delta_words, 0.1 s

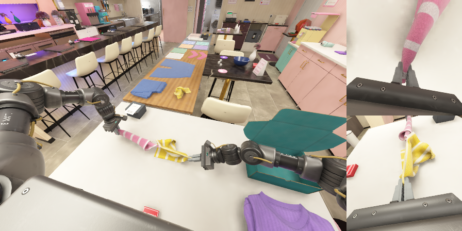R 95 614 280, -80 57 16, 19 0 98, 3. L -366 622 465, 1 100 0, -20 0 -98, 10. Base. Head 15 45. Camera 675, 0 71 71, 100 0 0

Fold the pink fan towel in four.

R right 3 near 1 tipaway 0 close 3 L left 8 away 2 tipleft 1 close 4 B500500500
